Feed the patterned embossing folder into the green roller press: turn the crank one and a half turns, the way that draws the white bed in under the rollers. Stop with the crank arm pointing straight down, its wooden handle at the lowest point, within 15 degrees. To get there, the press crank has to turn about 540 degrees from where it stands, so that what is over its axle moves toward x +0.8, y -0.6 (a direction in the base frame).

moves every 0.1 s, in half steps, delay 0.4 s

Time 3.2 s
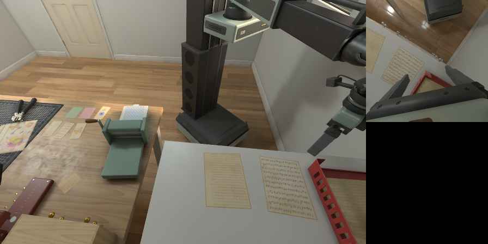C547 R611610327500600500579500562110e606543351

hold
R494500506499502497500
R482500516500506496500
R470498527500510491500
R460498535499514488500
R453498541499518486500
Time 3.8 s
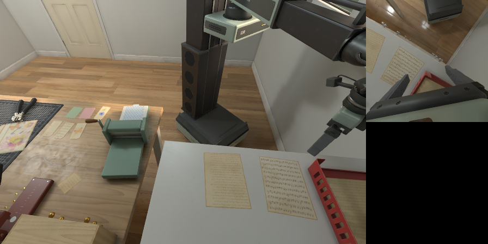C547 R611610327500600500579500561110e606543351

R448496542500520484500
R443494542498522483500
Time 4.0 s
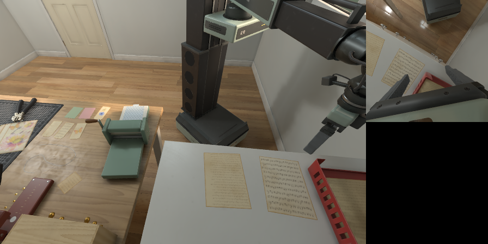C547 R608610330503600500581497558110e601543354

R441494541498522483500
R442492539500522484500
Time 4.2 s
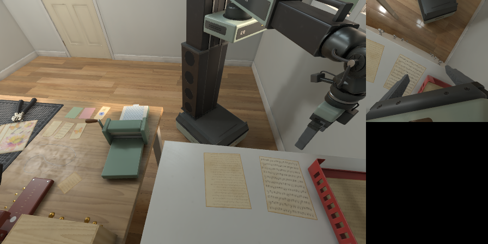C547 R603610334509600499585493553110e594543359

R442492537499524486500
R441490534497524485500
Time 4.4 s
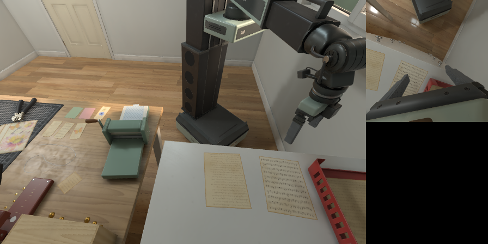C547 R597609339515599497588488546110e585543365

R439488533497524485500
R436488529498526483500
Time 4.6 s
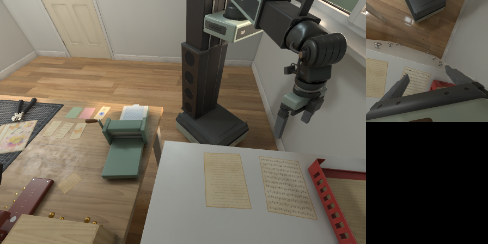C547 R591608343521598495591482538110e576543371

R436488527498526483500
R433486523497526485500
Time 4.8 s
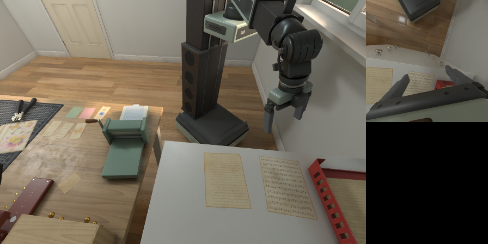C547 R584607347526596492593478530110e568543377

R432486520496526486500
R429484518495526484500
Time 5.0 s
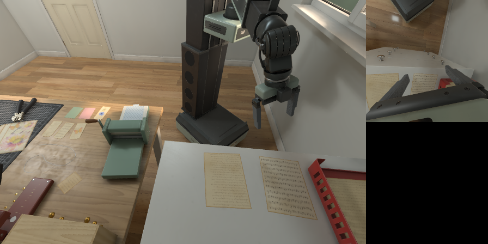C547 R578606350531594488593472522110e560543383

R424484518495528484500
R423482515495528484500
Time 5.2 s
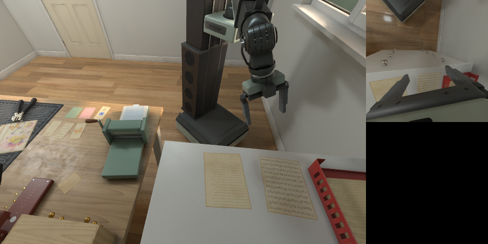C547 R570604353536592484593466513110e551543388

R422480514494528485500
R418480513494528485500
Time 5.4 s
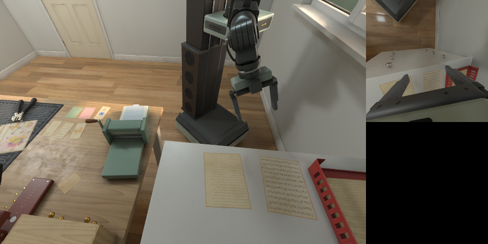C547 R563603355539589478592461504110e543543393

R415480511494528485500
R411478509494528485500
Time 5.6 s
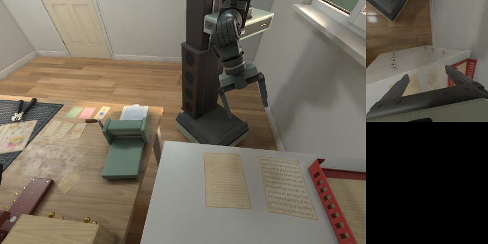C547 R555601357542586472589455495110e535543399

R408476510492528485500
R404476509492530485500
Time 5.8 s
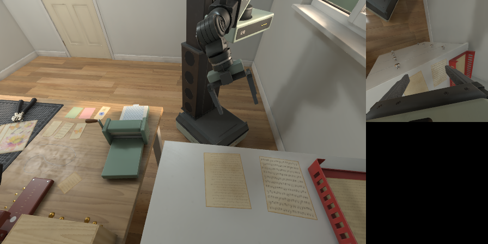C547 R546599358544583466586450487110e526543404

R402476508491530486500
R399474509491528486500
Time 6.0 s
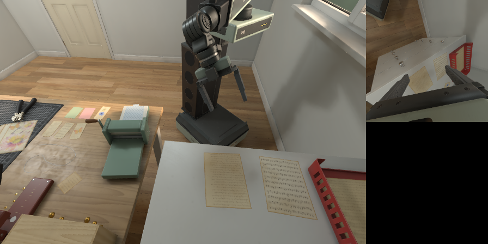C547 R536596359545580459581445480110e518543408

R397472510491528486500
R392472510490528485500
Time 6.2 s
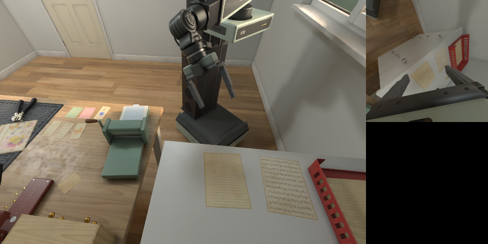C547 R526594360544576452575439473110e510543413

R390472511490528485500
R389472513489528487500
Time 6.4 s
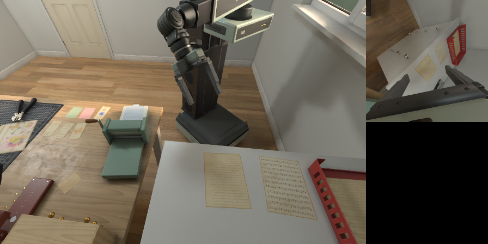C547 R515591361543572445568434468110e501543418

R386470513489528487500
R385470515489526487500
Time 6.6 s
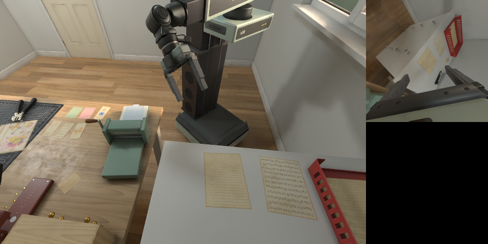C547 R503588363541567438561429463110e493543423

R382468516489526487500
R379468518489526487500
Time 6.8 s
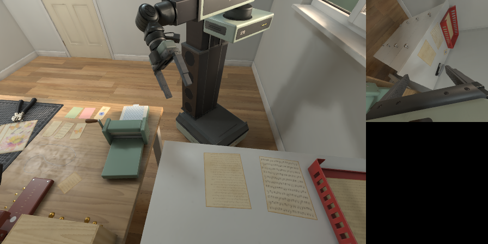C547 R491585364537562431553425460110e484543427

R378466520489524487500
R378466523488524489500
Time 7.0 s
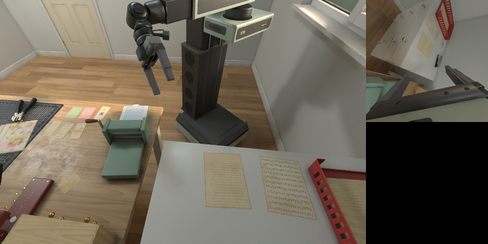C547 R479582366534558426545421459110e475543432

R377466526486524488500
R376466528486524488500
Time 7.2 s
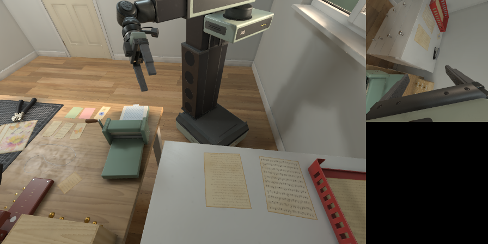C547 R466578368529553420536417458110e466543436

R376466528486522488500
R375466530486522488500
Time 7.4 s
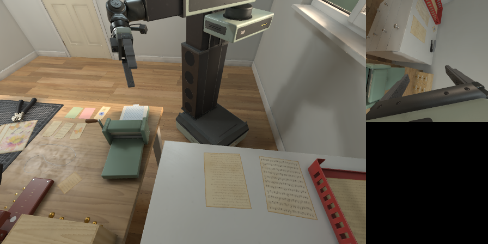C547 R452575371525548416529413459110e457542441

R374464534483522489500
R379464535485520490500
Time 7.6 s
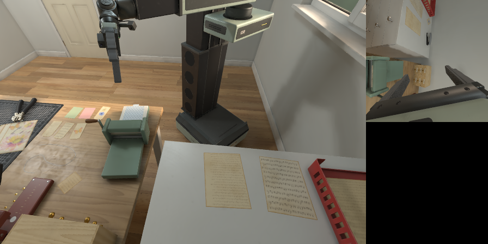C547 R439571374519543412521410461110e448542445

R386468534487518491500
R405472528489514492500
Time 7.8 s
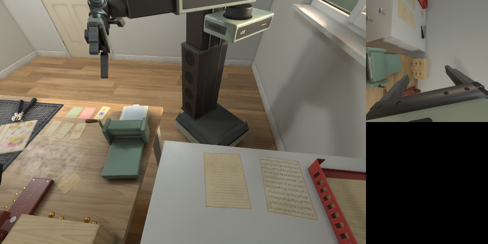C547 R429568376516539409516408464110e443542447

R429478523490512493500
R456486515493508496500
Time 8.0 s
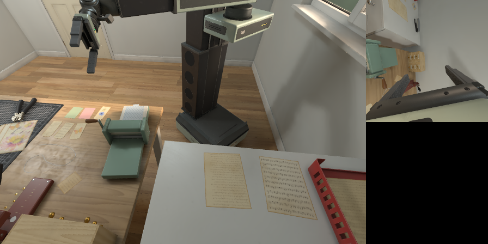C547 R412564381509532406508405469110e429543454

R481492506
R497498501
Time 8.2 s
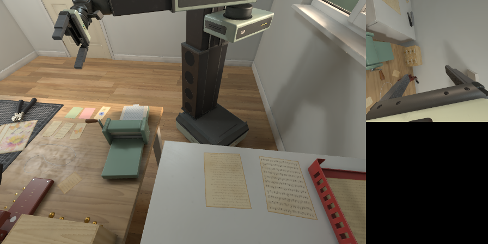C547 R403562384505528404504404472110e425542456

hold
hold
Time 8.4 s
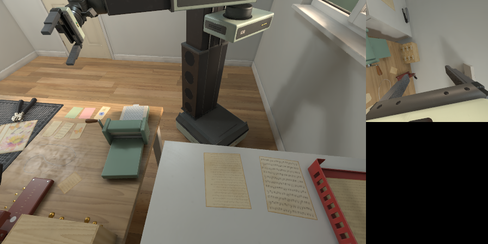C547 R397560386503525403501403475110e419542459

hold
hold
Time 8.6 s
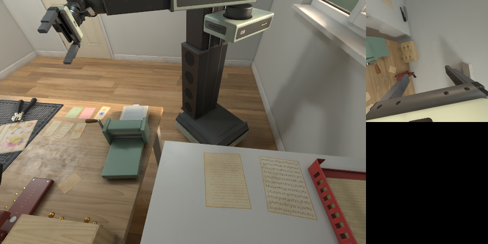C547 R395559387502525403500403475110e417542460

R500506500e500508500
R500514500e500516500
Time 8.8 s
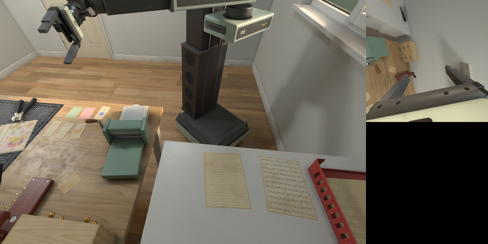C547 R395559386502525403501403475110e418542460

R500524500e500524500
R500530500e500532500
R500540500e500538500
R500548500e501544498
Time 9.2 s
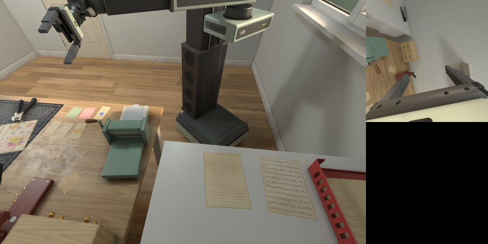C547 R395560386502525403501403475110e418544460

R500556500e499546497
R501556498e499544497
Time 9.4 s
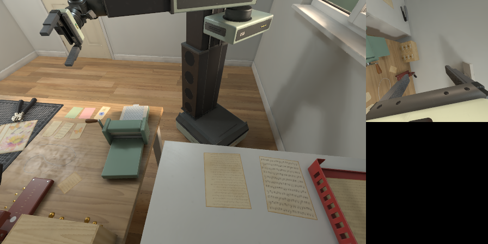C547 R395563387502525403501403475110e418547460

R501554498e501544498
R500548500e500544500
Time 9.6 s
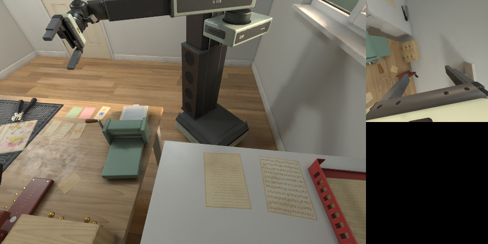C547 R395567387502525403501403475110e417552460

R500550500e500544500
R500548500e500544500
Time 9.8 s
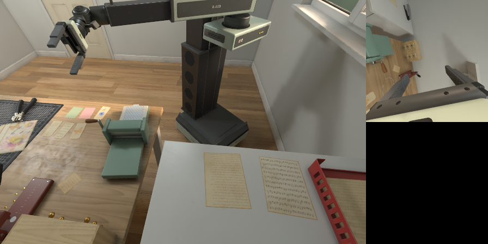C547 R395573387502526403501403474110e417557460

R500548500e500544500
R500548500e500544500
